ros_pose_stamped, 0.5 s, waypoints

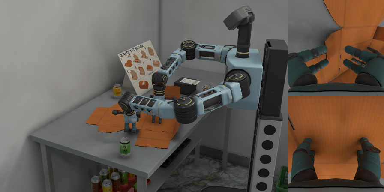R 467 -33 14, 1 0 -100, 0 100 0, 112, tips 19 -67 131, 19 66 131, -19 66 131, -19 -67 131. L 566 172 47, 1 -52 -85, 1 -85 52, 34, tips 19 25 109, 19 -25 109, -19 -25 109, -19 25 110. Base. Camera 163 1829 922, 19 -90 -38, -98 -20 0
right_pose: {position: {x: 0.4675, y: -0.0332, z: 0.0141}, orientation: {x: -0.001, y: 1.000, z: 0.001, w: 0.003}}
right_gripper: {position: 0.1117}
right_thumb: {thumb_x: 0.0187, thumb_y: -0.0669, thumb_z: 0.1307}
right_index: {index_x: 0.0186, index_y: 0.0658, index_z: 0.1310}
right_middle: {middle_x: -0.0186, middle_y: 0.0659, middle_z: 0.1312}
right_ring: {ring_x: -0.0186, ring_y: -0.0670, ring_z: 0.1306}
left_pose: {position: {x: 0.5656, y: 0.1717, z: 0.0473}, orientation: {x: 0.962, y: 0.004, z: 0.002, w: 0.272}}
left_gripper: {position: 0.0338}
left_thumb: {thumb_x: 0.0186, thumb_y: 0.0249, thumb_z: 0.1091}
left_index: {index_x: 0.0186, index_y: -0.0251, index_z: 0.1093}
left_middle: {middle_x: -0.0186, middle_y: -0.0251, middle_z: 0.1093}
left_ring: {ring_x: -0.0186, ring_y: 0.0251, ring_z: 0.1097}
base: {forward: 0.0000, left: 0.0000, turn_left: 0.000}

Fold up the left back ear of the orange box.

right_pose: {position: {x: 0.4669, y: -0.0332, z: 0.0035}, orientation: {x: -0.003, y: 1.000, z: -0.002, w: 0.001}}
right_gripper: {position: 0.1024}
right_thumb: {thumb_x: 0.0185, thumb_y: -0.0598, thumb_z: 0.1329}
right_index: {index_x: 0.0186, index_y: 0.0642, index_z: 0.1320}
right_middle: {middle_x: -0.0186, middle_y: 0.0635, middle_z: 0.1322}
right_ring: {ring_x: -0.0186, ring_y: -0.0609, ring_z: 0.1328}
left_pose: {position: {x: 0.5671, y: 0.1479, z: 0.0649}, orientation: {x: 0.967, y: 0.006, z: 0.001, w: 0.255}}
left_gripper: {position: 0.0335}
left_thumb: {thumb_x: 0.0187, thumb_y: 0.0255, thumb_z: 0.1093}
left_index: {index_x: 0.0186, index_y: -0.0247, index_z: 0.1095}
left_middle: {middle_x: -0.0186, middle_y: -0.0241, middle_z: 0.1093}
left_ring: {ring_x: -0.0186, ring_y: 0.0248, ring_z: 0.1100}
base: {forward: 0.0000, left: -0.0002, turn_left: 0.000}
